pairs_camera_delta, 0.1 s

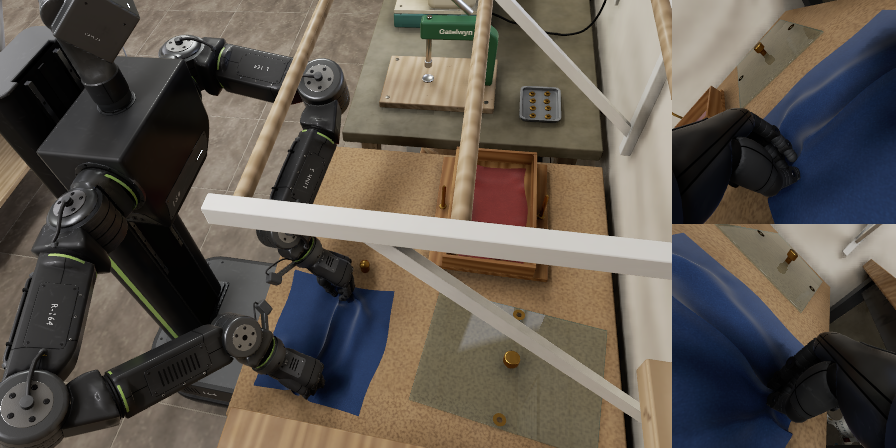R -45 289 955, 12 59 80, 95 17 -27, 0, tips 13 28 104, 20 38 104, 5 37 103, -8 33 50, -18 33 45. L 6 142 1057, 12 59 79, -95 -17 27, 1, tips 13 -30 104, 19 -46 104, 5 -40 105, -8 -34 50, -18 -33 45. Base. Camera 937, -12 -60 -79

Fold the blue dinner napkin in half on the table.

R: position x=+1 y=+2 z=+1 rotation rx=-0.1 ry=+0.1 rz=+0.0 grip=+1 thumb thumb_x=+2 thumb_y=+16 thumb_z=-5 index index_x=-3 index_y=-6 index_z=-3 middle middle_x=+0 middle_y=-2 middle_z=-1 ring ring_x=+0 ring_y=+0 ring_z=-1 little little_x=+0 little_y=+0 little_z=-2 | L: position x=+1 y=+1 z=+1 grip=-1 thumb thumb_x=+1 thumb_y=-14 thumb_z=-5 index index_x=+0 index_y=+2 index_z=-1 middle middle_x=+0 middle_y=+5 middle_z=-3 ring ring_x=+0 ring_y=-1 ring_z=-2 little little_x=+0 little_y=-1 little_z=-2 | base forward=+0 left=+0 turn_left=+0.0
